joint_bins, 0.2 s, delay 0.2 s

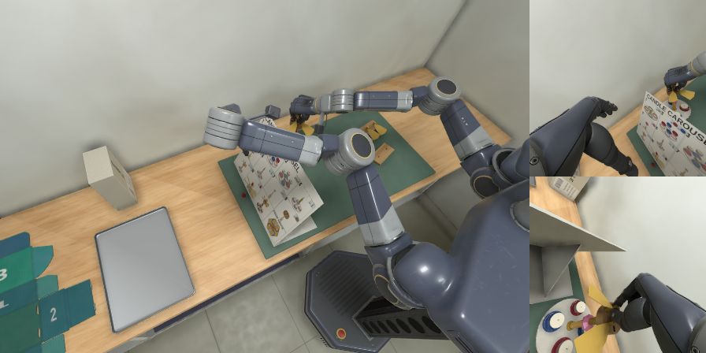R joints 13 97 -97 66 63 -52 31, 680 -16 218, 25 -16 -95, 86 49 14, 0, tips 16 39 124, 16 52 126, 7 45 63, -10 43 56, -22 41 51. L joints -9 111 75 60 -55 -107 -57, 601 290 418, 2 -23 -97, -93 35 -10, 96, tips 15 12 123, 21 -106 124, 4 -106 125, -13 -107 122, -28 -104 102. Torso joints 567. Base. Camera 198 537 981, 39 -33 -86, -60 -80 4

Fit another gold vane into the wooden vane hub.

127 128 125 127 128 131 129 1 128 128 128 128 128 128 128 128 128 128 128 128 128 128 128 128 128 128 128 128 128 128 255 128 128 128 128 128 128 128 128 128 128 128 128 128 128 128 128 128 128 128
